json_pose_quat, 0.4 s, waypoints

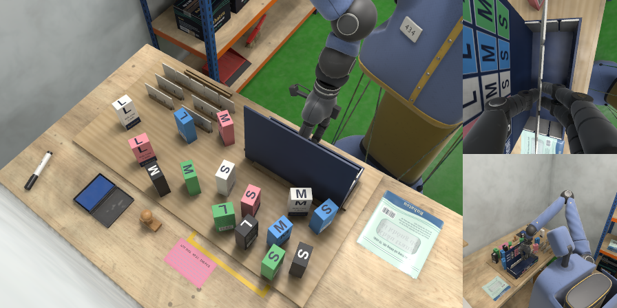R 558 -12 1044, 23 5 -97, -93 -26 -24, 0, tips 0 -11 176, 15 9 178, -15 10 178. Base. Camera 1016 327 1916, -28 -43 -86, -80 60 -5
{"arm": {"position": [0.558, -0.012, 1.044], "rotation": [0.093, -0.792, 0.599, -0.077], "gripper": 0.000, "thumb": [0.000, -0.011, 0.176], "index": [0.015, 0.009, 0.178], "middle": [-0.015, 0.010, 0.178]}, "base": [0.000, 0.000, 0.000]}

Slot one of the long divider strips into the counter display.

{"arm": {"position": [0.563, -0.009, 1.023], "rotation": [0.099, -0.793, 0.596, -0.074], "thumb": [0.000, 0.002, 0.170], "index": [0.015, 0.000, 0.174], "middle": [-0.015, 0.000, 0.174]}}
